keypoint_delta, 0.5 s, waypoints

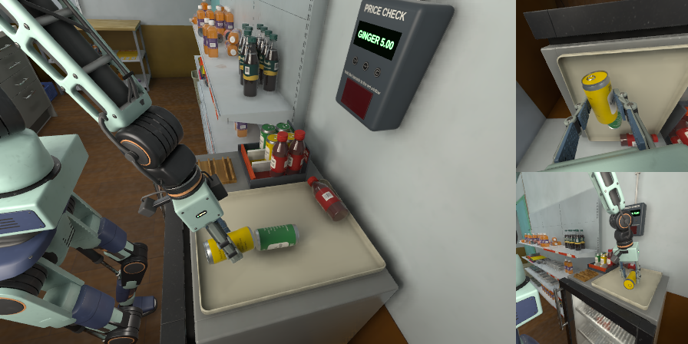R -38 447 297, 36 93 3, -40 13 91, 50. Base. Camera 536, 3 64 77, 100 -5 0

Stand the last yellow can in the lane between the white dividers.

R511488579505474449475512404 B500500500
